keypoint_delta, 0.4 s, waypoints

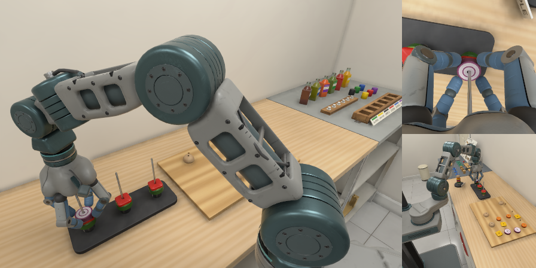R -286 441 372, 0 100 0, -100 0 -1, 40, tips 0 -30 156, 30 0 157, 0 29 157, -29 0 157. Base. Camera 516, 0 52 86, 100 1 0

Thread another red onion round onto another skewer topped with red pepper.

R500499500508500500492500500t500496501i504500501m500504501r495500501 B500500500
